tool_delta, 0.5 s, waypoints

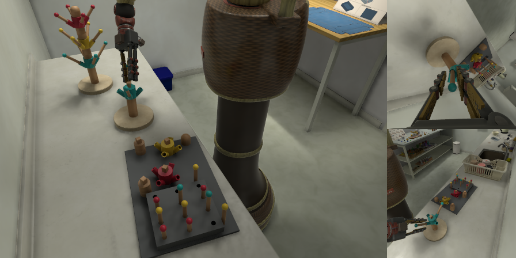R -262 537 955, 9 70 -71, 82 -45 -35, 29. Base. Camera 697, 0 65 76, 100 1 0

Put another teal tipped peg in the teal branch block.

R497502430505497497499 B500500500
